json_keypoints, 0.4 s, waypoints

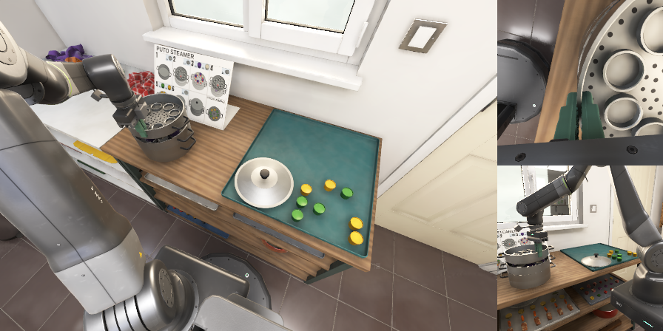R 390 -411 952, -1 0 -100, 28 -96 0, 3. Base. Camera -142 -71 1446, 21 -55 -81, -93 -36 0
{"arm": {"points": [391.4, -410.7, 1072.3, 386.8, -399.4, 952.4, 393.5, -421.7, 952.3]}, "base": [0.0, 0.0, 0.000]}

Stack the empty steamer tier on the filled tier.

{"arm": {"points": [390.9, -408.5, 1054.8, 387.6, -400.4, 934.8, 393.2, -419.6, 935.0]}}
